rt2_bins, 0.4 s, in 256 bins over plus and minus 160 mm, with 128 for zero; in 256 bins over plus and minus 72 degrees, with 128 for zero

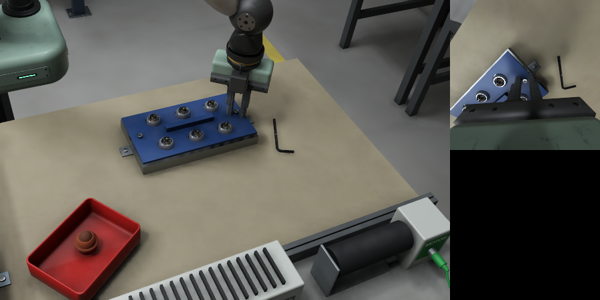R 459 475 42, 0 0 -100, 60 80 0, 16. Camera 1154 51 751, -60 36 -71, 42 90 9

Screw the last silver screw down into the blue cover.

0 128 128 128 128 128 208 218
